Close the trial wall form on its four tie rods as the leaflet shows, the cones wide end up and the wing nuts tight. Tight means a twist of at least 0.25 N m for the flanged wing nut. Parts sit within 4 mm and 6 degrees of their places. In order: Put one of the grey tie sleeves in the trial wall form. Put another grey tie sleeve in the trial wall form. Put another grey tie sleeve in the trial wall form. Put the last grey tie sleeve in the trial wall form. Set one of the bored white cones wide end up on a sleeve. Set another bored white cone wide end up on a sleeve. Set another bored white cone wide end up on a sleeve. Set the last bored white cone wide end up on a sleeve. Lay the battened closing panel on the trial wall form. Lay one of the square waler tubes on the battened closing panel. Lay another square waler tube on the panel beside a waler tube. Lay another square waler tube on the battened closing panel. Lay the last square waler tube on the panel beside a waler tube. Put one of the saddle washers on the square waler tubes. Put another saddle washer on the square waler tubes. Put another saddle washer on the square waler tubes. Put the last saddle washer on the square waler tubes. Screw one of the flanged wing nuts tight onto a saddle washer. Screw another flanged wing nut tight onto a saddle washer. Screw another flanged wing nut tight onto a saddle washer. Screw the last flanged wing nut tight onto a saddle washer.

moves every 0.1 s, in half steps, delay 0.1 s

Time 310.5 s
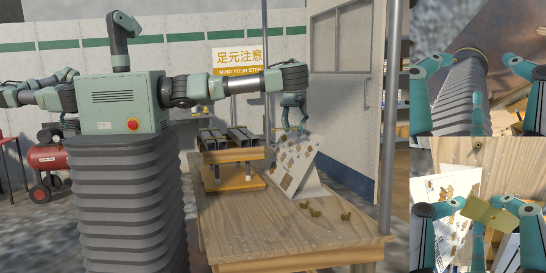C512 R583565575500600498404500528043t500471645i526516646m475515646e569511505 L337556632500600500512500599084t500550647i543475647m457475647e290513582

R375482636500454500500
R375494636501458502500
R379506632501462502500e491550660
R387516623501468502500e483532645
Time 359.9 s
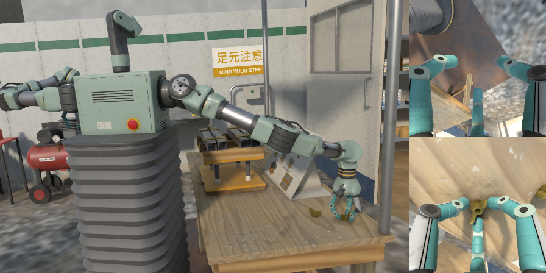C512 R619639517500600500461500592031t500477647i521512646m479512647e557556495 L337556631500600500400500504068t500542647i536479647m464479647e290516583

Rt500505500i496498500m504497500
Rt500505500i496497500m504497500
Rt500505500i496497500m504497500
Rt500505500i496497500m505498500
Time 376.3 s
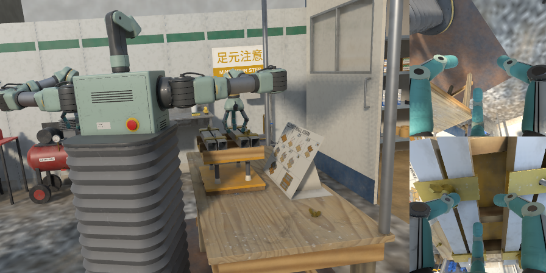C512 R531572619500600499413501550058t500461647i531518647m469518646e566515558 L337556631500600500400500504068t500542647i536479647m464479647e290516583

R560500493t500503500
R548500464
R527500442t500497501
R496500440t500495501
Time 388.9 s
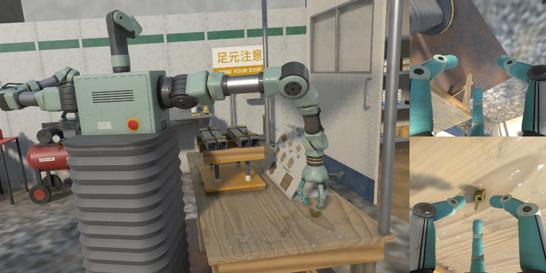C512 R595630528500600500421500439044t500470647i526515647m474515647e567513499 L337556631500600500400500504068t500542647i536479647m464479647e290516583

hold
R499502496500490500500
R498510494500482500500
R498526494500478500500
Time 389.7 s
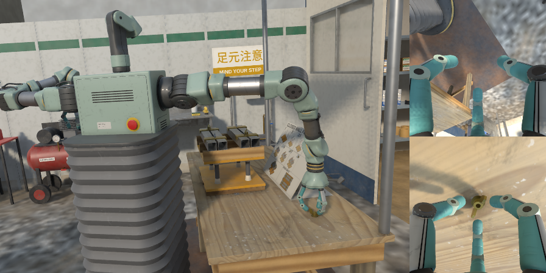C512 R595636527500600500428500430044t500470647i526515647m474515647e568516502 L337556631500600500400500504068t500542647i536479647m464479647e290516583

Rt500506500m505498500
Rt500506500i495497500m505497500
Rt500506500i495497500m504497500
Rt500506500i495497500m505497500
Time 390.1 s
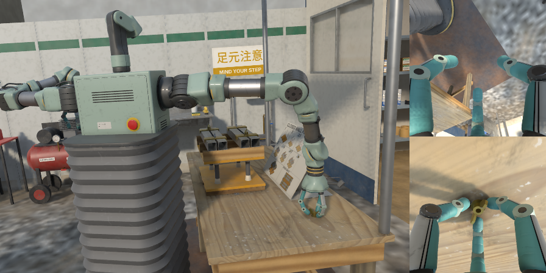C512 R595639527500600500429500430030t500478647i520511647m479512647e569518505 L337556631500600500400500504068t500542647i536479647m464479647e290516583

Rt500506500i495497500m505497500
R499498498t500506500i495497500m505497500
Rt500506500i495497500m505497500
Rt500500499i499499499m505497499
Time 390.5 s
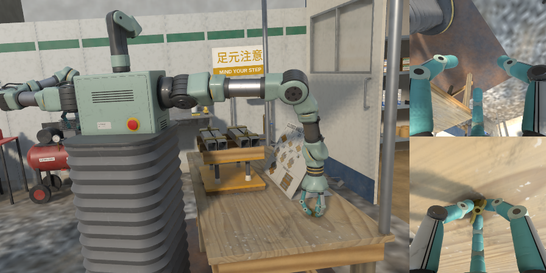C512 R595639527500600500429500430018t500485647i515509647m484509647e569518505 L337556631500600500400500504068t500542647i536479647m464479647e290516583

Rm506496499
Rt500500499m506496499
hold
Rt500503499i497498499m503498498
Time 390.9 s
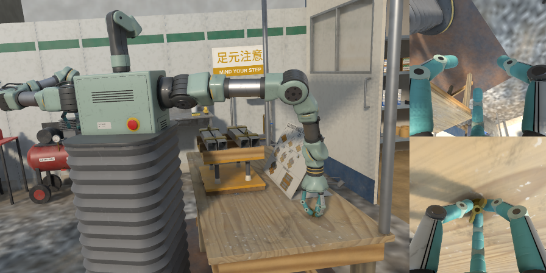C512 R595639527500600500429500430015t500483647i514508647m489507647e569518505 L337556631500600500400500504068t500542647i536479647m464479647e290516583

Rt500507497i491495496m506496496
Rt500511495i487492493m511493493
Rt500512494i486492492m512493492
Ri487492493
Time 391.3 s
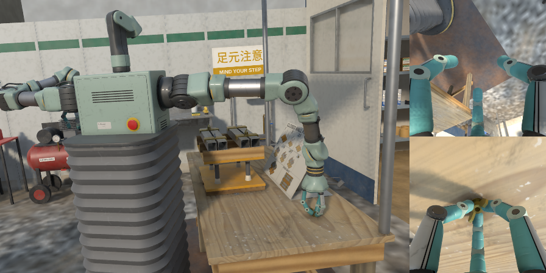C512 R595639527500600500429500430011t500485646i513508646m490506646e569518505 L337556631500600500400500504068t500542647i536479647m464479647e290516583

Rt500507497i492494496m508496496
Ri492494495m507496496
Ri491493495
hold
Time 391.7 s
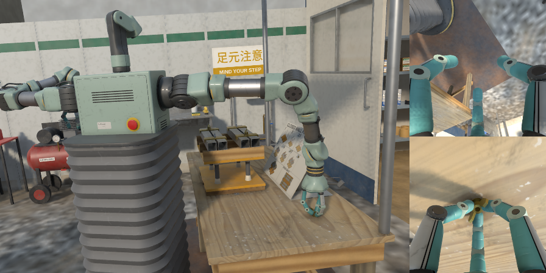C512 R595639527500600500429500430012t500485646i513508646m491506646e569518505 L337556631500600500400500504068t500542647i536479647m464479647e290516583

hold
R497480500
R493460504500498500500
R479422516500496500500
R463390530500494500500
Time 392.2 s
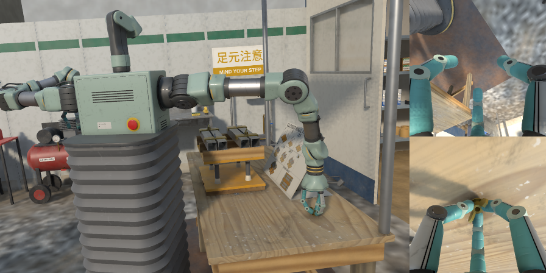C512 R594637527500600500429500430012t500485647i513508646m490506646e569517503 L337556631500600500400500504068t500542647i536479647m464479647e290516583

R443366547500492500500
R428358563500490500500e473430444
R413362576500488500500t500509495i490492493m509495495e476442457
R405368586500486500500t500510495i488491493m510495495e482456473
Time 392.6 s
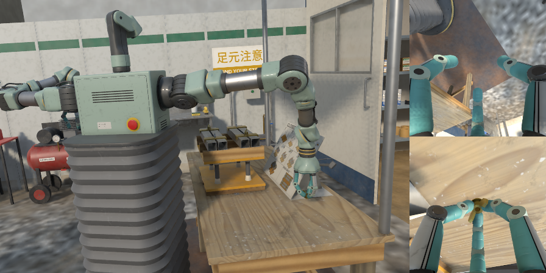C512 R587620533499600500431499427012t500485647i513508646m490506646e565506495 L337556631500600500400500504068t500542647i536479647m464479647e290516583

R397376592500486500500t500511495m511494494e491468492
R393384593497484500500e500482506
R387390596497484500500i488490493
R387396596497484500500i488490492
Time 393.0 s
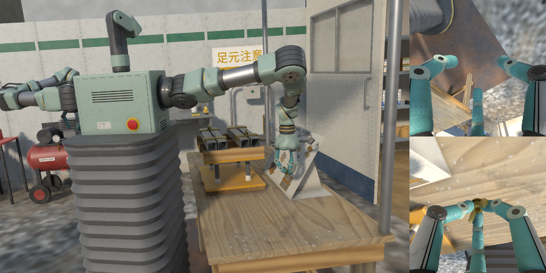C512 R572600548500600499437499422011t500485646i513507646m491506646e563500491 L337556631500600500400500504068t500542647i536479647m464479647e290516583

R387404596498484501500
R390410593498486501500
R393418591498486501500
R396424588500486500500
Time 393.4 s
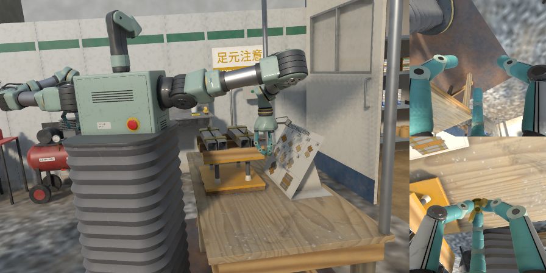C512 R555585563500600498444498417011t500485646i513507646m491506646e566503499 L337556631500600500400500504068t500542647i536479647m464479647e290516583

R395428592500486500500
R393430594500488500500
R393434591498488501500e506606683
R398440587498490501500
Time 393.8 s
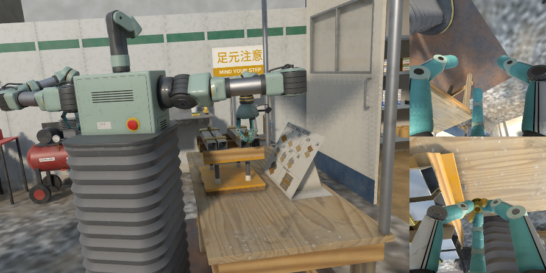C512 R539573578501600498451499413011t500485646i513507646m491506646e571517517 L337556631500600500400500504068t500542647i536479647m464479647e290516583

R393442591498490501500e476538691
R384446596498490501500e461506696
R380458600499490498500t501509495i490492494m508496496e451478689
R387472596499490498500t501508496i492493495m505498497e442474670
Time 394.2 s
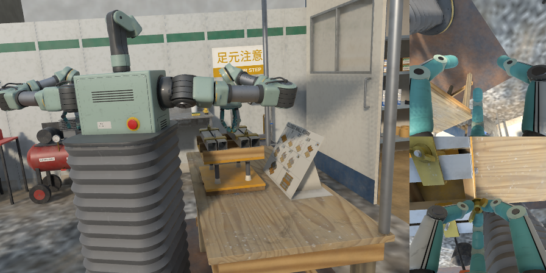C512 R522565592500600497455498410011t500485646i513507646m491506646e569527546 L337556631500600500400500504068t500542647i536479647m464479647e290515583

R410492576i491493495
R435508554
R464512529
R484508512501498502500
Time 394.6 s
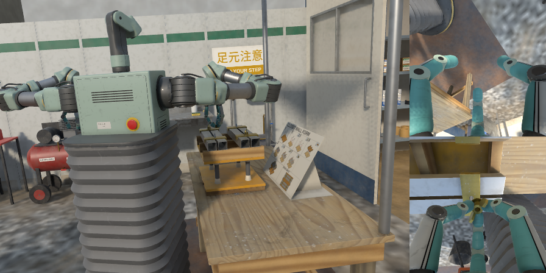C512 R507562606501600496459497409012t500485646i513507646m490506646e561524569 L337556632500600500400500504068t500542647i536479647m464479647e290516583

hold
hold
hold
hold
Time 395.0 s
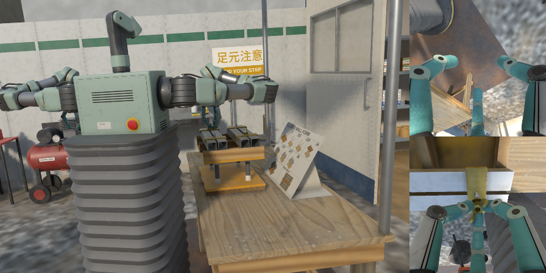C512 R505564608501600497460497408012t500485646i513507646m490506646e559525572 L337556631500600500400500504068t500542647i536479647m464479647e290516582

R502498499
R502500499
R503512497503500500500t501508496i491492494m505497498
R503524497506500500500
R502532496
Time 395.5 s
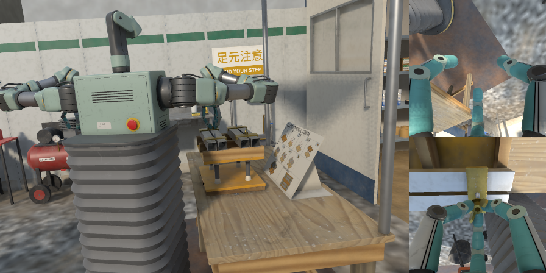C512 R505564608501600497460497408012t500485646i513507646m490506646e559526571 L337556631500600500400500504068t500542647i536479647m464479647e290516582

R502530496506500500500
R502526496
R502518499
R500512497
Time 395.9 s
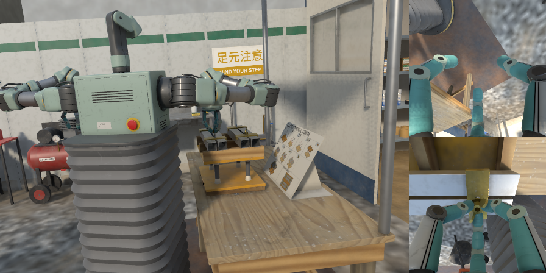C512 R505569608501600499460500408012t500485646i513507646m490506646e560529569 L337556631500600500400500504068t500542647i536479647m464479647e290516582

hold
hold
hold
hold
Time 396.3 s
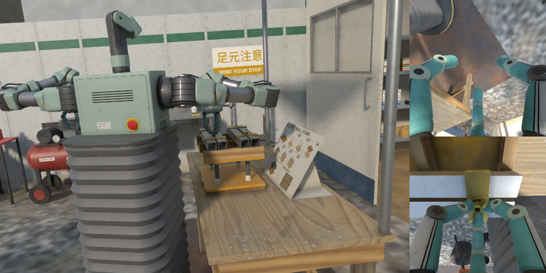C512 R505571608501600500460500408012t500485646i513507646m490506646e560530569 L337556631500600500400500504068t500542647i536479647m464479647e290516583

hold
hold
R503498497
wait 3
R503502497
R503506497
R503510497
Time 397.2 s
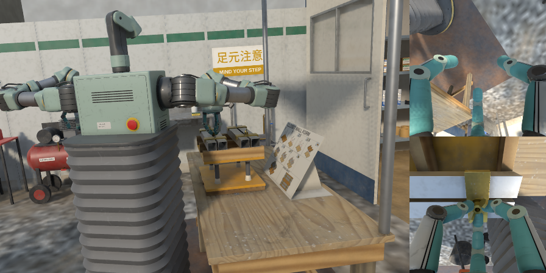C512 R505571608500600500460500408012t500485646i513507646m490506646e560530569 L337556631500600500400500504068t500542647i536479647m464479647e290516583

R502512499500508500500t501509496i490491494m506497497
R502510499500546500500
R502504499500592500500t501508496i491491494m505497497e495512504
R503500500500630500500t501509496i490490494m507496497e497508503
